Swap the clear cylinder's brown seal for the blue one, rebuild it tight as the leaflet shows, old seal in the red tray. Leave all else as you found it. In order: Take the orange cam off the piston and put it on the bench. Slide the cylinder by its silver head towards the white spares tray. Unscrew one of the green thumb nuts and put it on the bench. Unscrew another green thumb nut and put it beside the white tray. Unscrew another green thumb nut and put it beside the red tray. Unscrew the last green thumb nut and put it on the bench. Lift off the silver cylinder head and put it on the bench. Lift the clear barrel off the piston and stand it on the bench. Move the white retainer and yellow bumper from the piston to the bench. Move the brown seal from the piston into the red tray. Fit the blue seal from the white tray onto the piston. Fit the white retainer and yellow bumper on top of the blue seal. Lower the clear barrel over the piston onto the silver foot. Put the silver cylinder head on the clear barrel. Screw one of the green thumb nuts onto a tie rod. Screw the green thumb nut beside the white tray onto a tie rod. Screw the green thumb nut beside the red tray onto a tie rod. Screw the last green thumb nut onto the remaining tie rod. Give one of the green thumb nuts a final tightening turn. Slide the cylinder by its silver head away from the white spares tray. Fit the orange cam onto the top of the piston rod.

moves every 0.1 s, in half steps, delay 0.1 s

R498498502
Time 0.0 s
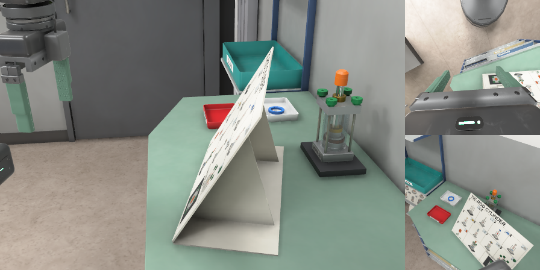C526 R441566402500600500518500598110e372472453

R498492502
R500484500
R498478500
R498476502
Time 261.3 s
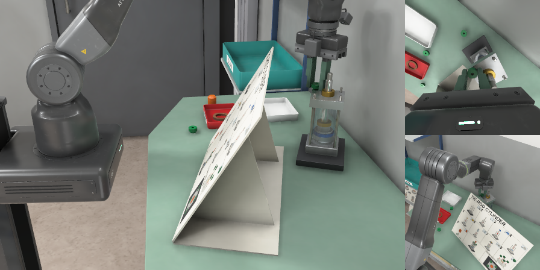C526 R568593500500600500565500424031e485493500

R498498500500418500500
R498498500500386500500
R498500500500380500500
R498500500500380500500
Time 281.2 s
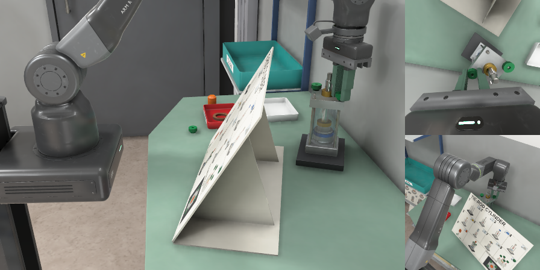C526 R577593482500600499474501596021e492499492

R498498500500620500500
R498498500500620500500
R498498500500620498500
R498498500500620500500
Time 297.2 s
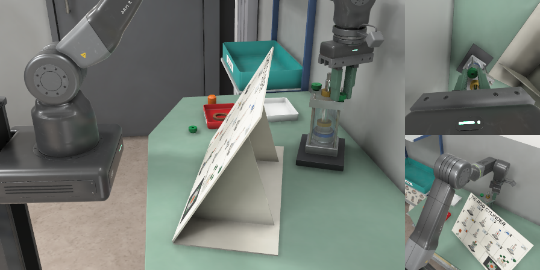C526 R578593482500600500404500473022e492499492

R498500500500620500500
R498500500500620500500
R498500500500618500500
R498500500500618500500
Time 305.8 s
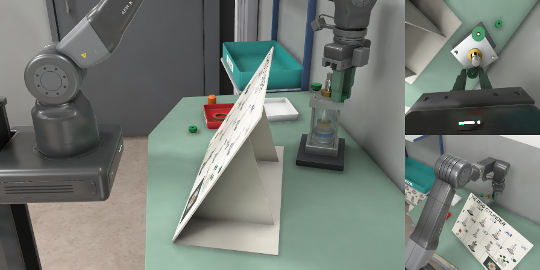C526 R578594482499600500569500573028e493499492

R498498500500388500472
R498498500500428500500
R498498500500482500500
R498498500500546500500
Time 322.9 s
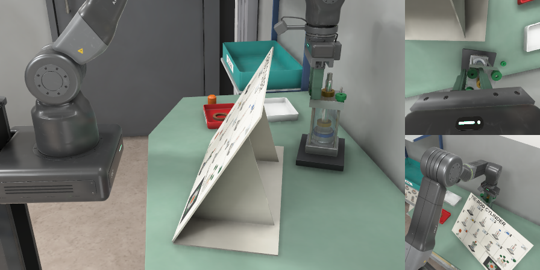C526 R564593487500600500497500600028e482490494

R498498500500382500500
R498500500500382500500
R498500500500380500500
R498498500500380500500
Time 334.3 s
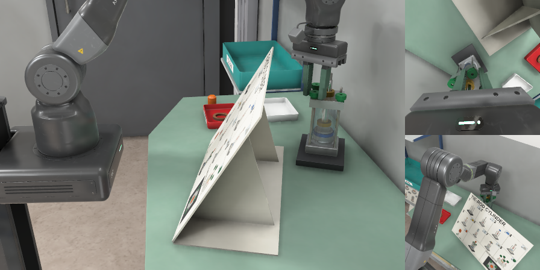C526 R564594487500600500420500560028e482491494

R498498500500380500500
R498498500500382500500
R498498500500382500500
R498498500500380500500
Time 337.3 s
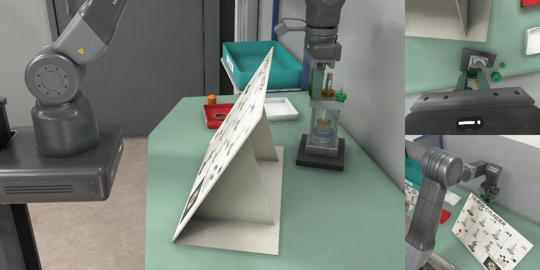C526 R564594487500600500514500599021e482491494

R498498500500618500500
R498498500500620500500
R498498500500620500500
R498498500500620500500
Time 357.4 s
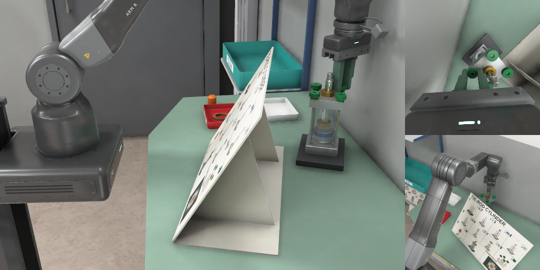C526 R582593496500600500411500455022e495502499

R498500498500620500500
R498500498500620500500
R498498498500620500500
R496498498500620500500
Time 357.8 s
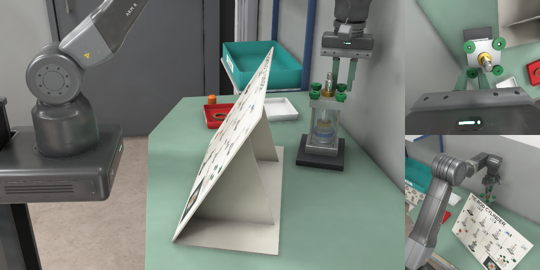C526 R582593496500600500409500542022e495502499

R496498498500618500500
R496498500500618500500
R496498500500620500500
R496500500500620500500
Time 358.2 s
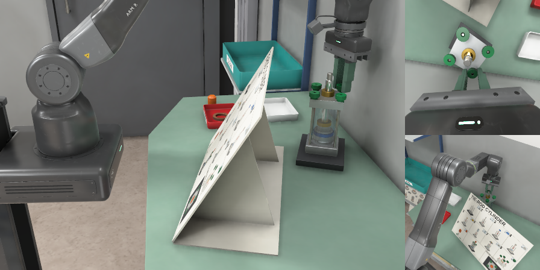C526 R582593496500600500476500597022e495502499

R496498500500620500500
R496498500500620500500
R496498500500620500500
R496498500500618500500
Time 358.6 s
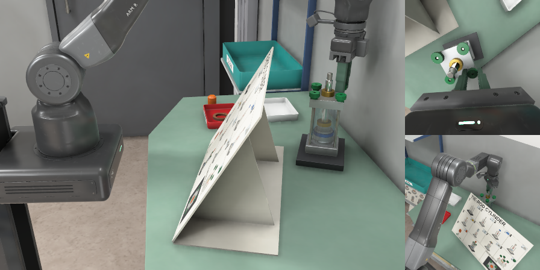C526 R582593496500600500561500579022e495502499

R496498500500618500500
R498498500500618500500
R498498500500614500500
R498498500500602500510
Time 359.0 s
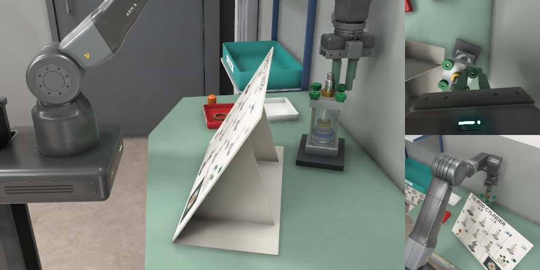C526 R582593496500600500600500503022e495502499

R498498500500568500505
R498498500500532500500
R498500500500510500500
R498500500
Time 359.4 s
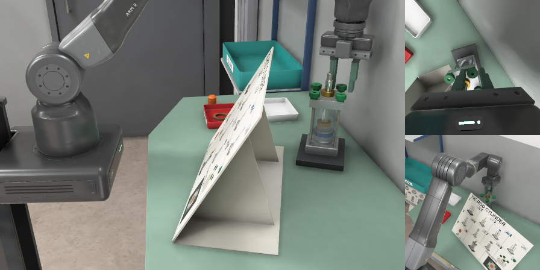C526 R582593496500600500588500452032e495502499

hold
hold
hold
hold
R498498500500450500500
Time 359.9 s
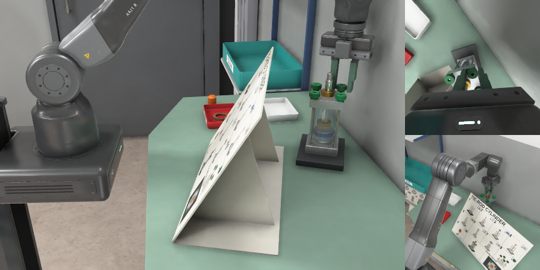C526 R582593496500600500587500451027e495502499

R498498500500402500500
R496498500500382500500
R496498500500380500500
R498498500500380500500
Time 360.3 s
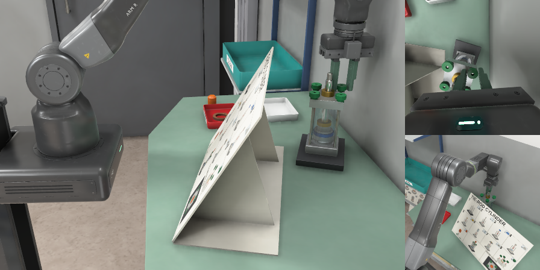C526 R582593496500600500598500519027e495502499

R498498498500382500500
R498498500500382500500
R498498500500380500500
R498498500500380500500
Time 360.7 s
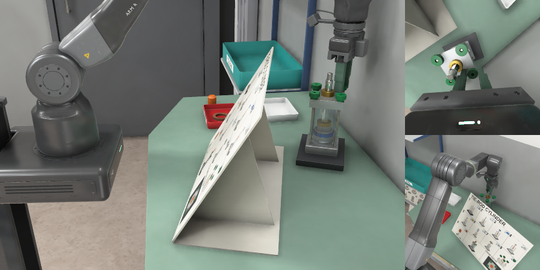C526 R582593496500600500547500588027e494502499

R498498500500380500500
R498498500500380500500
R498498498500382500500
R498500498500382500500
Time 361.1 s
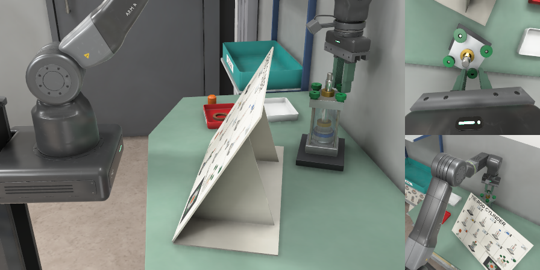C526 R582593496500600500460500592027e495502499

R498500500500380500500
R498498500500380500500
R498498500500380500500
R498498500500380500500
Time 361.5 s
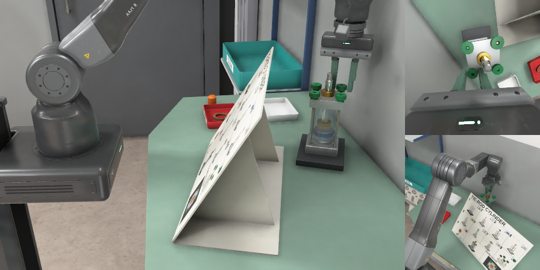C526 R582593496500600500403500526027e495502499

R498498500500382498500
R498498500500388498500
R496498500500398500472
R498498500500432500500
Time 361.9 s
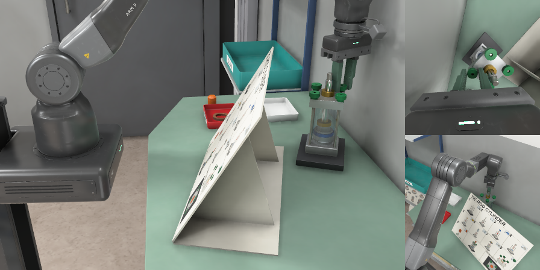C526 R582593496500600500417500444027e495502499

R498498500500476500500
R498498500500540500500
R498498500500592500500
R498498498500616500500
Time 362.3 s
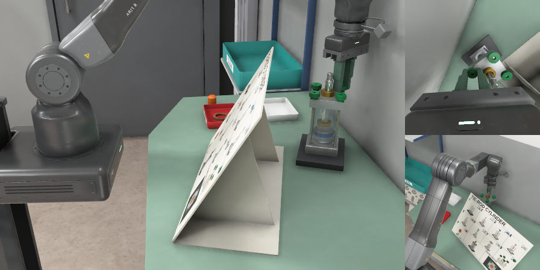C526 R582593496500600500416500446021e495502499

R498498498498620500500
R498498498498620500500
R498498500500618500500
R496498500500618500500
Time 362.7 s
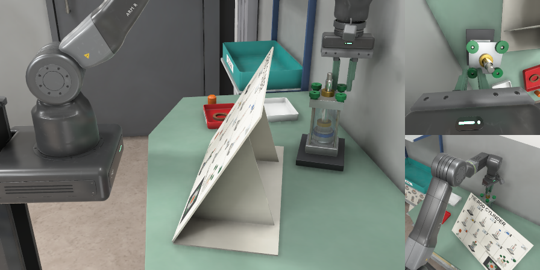C526 R582593496500600500405500531021e495502499

R496498500500620500500
R496498500500620500500
R496498500500620500500
R496498500500620500500
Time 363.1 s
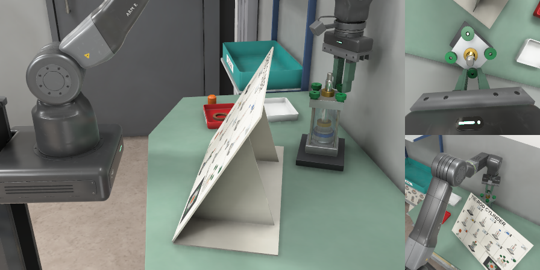C526 R582593496500600500465500594021e495502499

R496498500500620500500
R496498500500620500500
R496498500500620500500
R496498500500618500500
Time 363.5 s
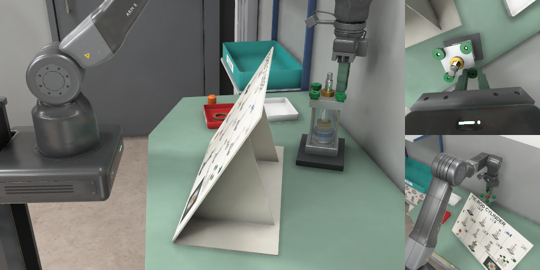C526 R582593496500600500552500586021e495502499

R496498500500618500500
R496498500500620500500
R498498500500620500500
R498498500500614500500
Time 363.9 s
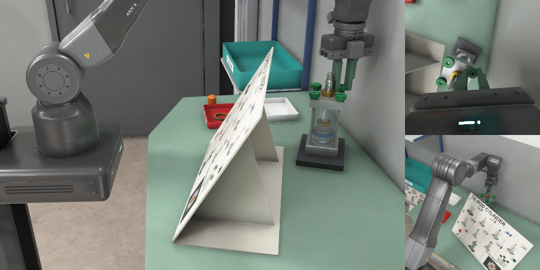C526 R582593496500600500599500513021e495502499

R498498500500600500510
R498498500500566500507
R498498500500524500500
R498498500500462500500
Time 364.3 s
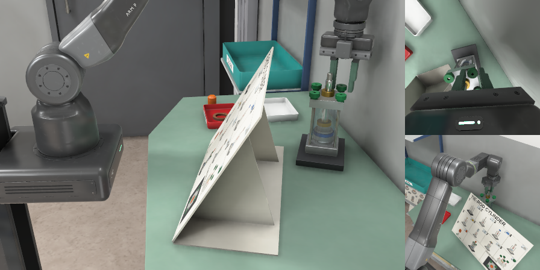C526 R582593496500600500589500454031e495502499

R498500500500408500500
R498500500500384500500
R496498500500380500500
R496498500500380500500
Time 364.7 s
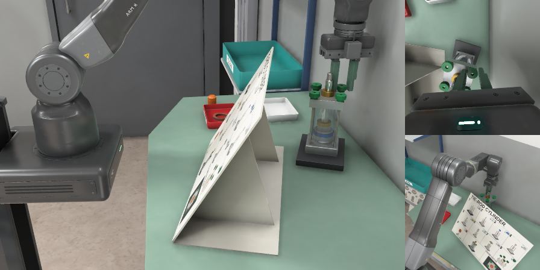C526 R582593496500600500598500519028e495502499

R498498500500382500500
R498498500500382500500
R498498500500380500500
R498498498500380500500
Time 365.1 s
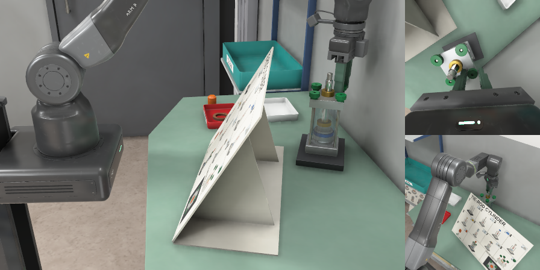C526 R582593496500600500547500588028e495502499

R498498498500380500500
R498498500500380500500
R498498500500382500500
R498500500500382500500
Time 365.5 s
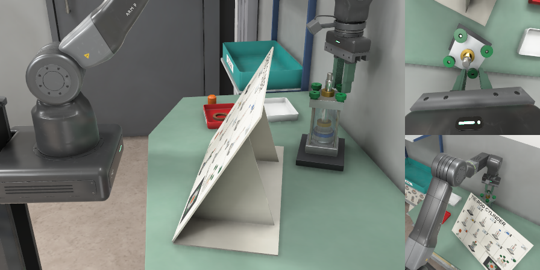C526 R582593496500600500460500592028e495502499

R498500500500380500500
R498498500500380500500
R498498500500380500500
R498498500500380498500
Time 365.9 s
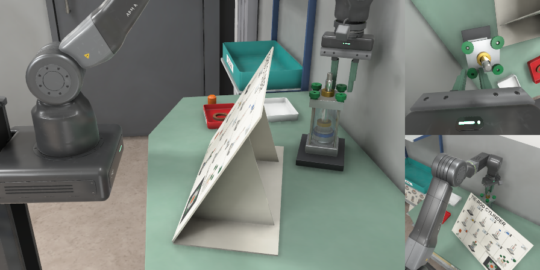C526 R582593496499600500403499526028e495502499

R498498500500382498500
R498498500500388500500
R498498500500400500472
R498498500500432500500
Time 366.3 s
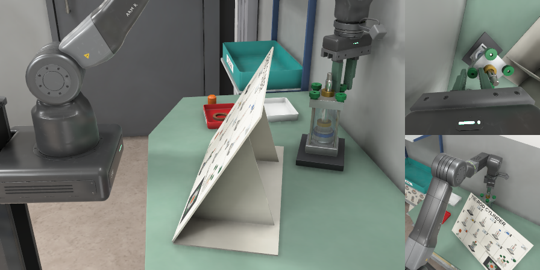C526 R582593496500600500417500444028e495502499

R496498498500468498500
R498498500500490498500
hold
R498498500500500500500
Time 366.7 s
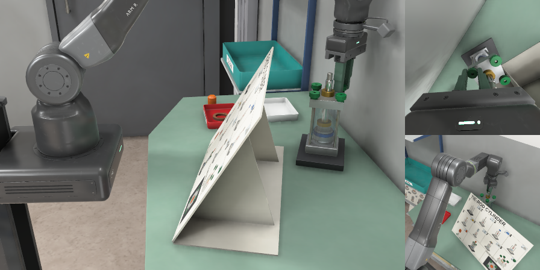C526 R582593496500600500432500426022e495502499

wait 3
R498500500500550500500
R498500500500600500500
R498500500500618500500
R498500500500618500500
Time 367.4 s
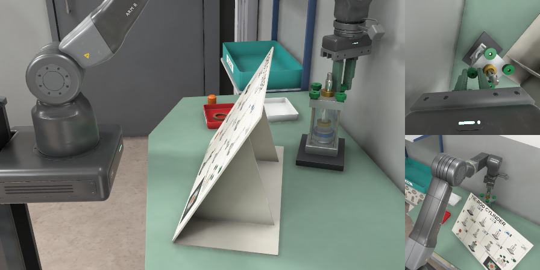C526 R582593496500600500406500465022e495502499

R498500500500620500500
R496500500500620500500
R496500500500620500500
R496500500500620500500
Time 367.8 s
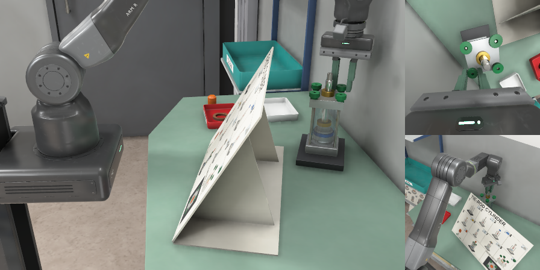C526 R582593496500600500414500552022e495502499

R496500500500618500500
R496500500500618500500
R496500500500620500500
R496500500500620500500
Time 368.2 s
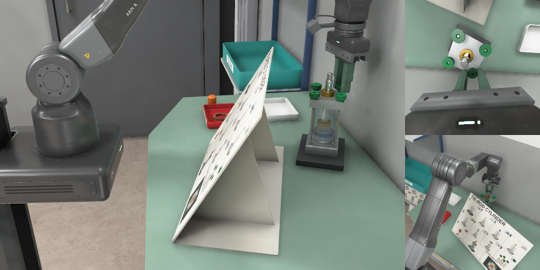C526 R582593496500600500487500599022e495502499

R496500500500620500500
R496500500500620500500
R496500500500620500500
R496500500500620500500
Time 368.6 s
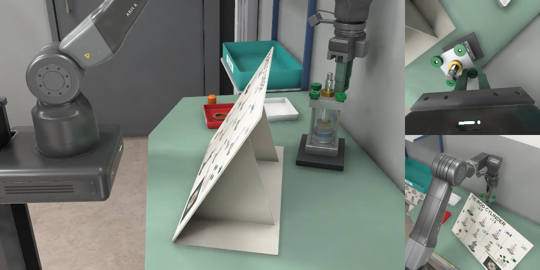C526 R582593496500600500569500572022e495502499

R496500500500620500500
R496500500500618500500
R498500500500612500500
R498500500500602500510
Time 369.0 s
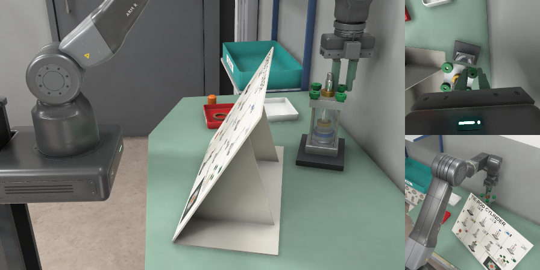C526 R582593496500600500600500492022e495502499

R498500500500568500505
R498500500500524500500
R498498500500460500500
R496496500500408500500
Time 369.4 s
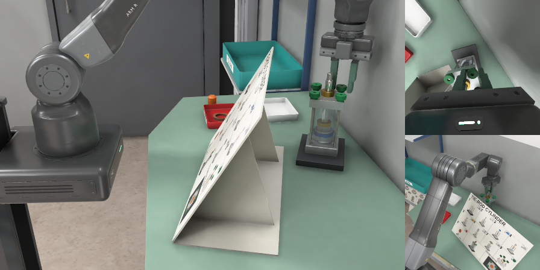C526 R582594496500600500590500457027e495503499

R498498500500386500500
R498498500500380500500
R498498500500380500500
R498498500500380500500
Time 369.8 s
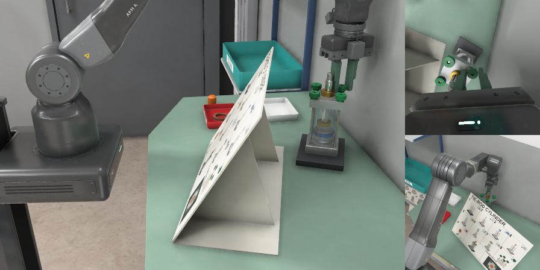C526 R582594496500600500592500540027e495503499

R498498498500380500500
R498498498500380500500
R498498500500382500500
R498498500500382500500
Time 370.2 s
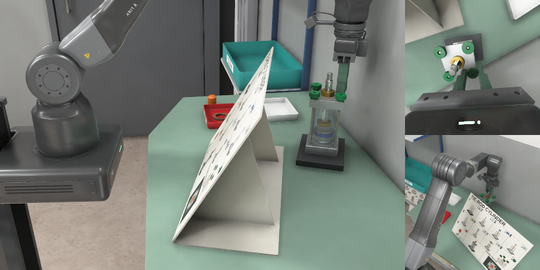C526 R582593496500600500526500597027e495502499

R498500500500380500500
R498500500500380500500
R498498500500380500500
R498498500500380500500
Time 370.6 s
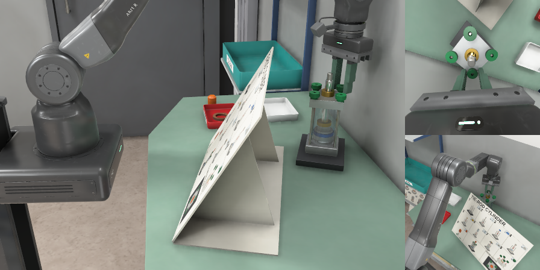C526 R582594496500600500441500581027e495502499

R496498498500382500500
R496498498500382500500
R498498500500380500500
R498498500500382500500
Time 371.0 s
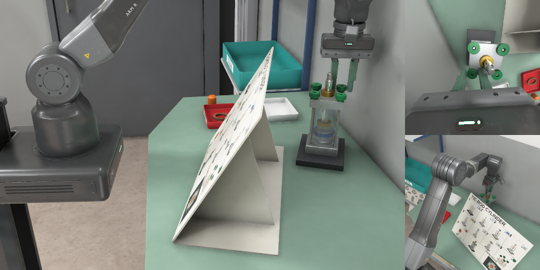C526 R582594496500600500400500504027e495502499

R498498500500388500500
R498498498500398500472
R498498500500432500500
R498500500500476498500
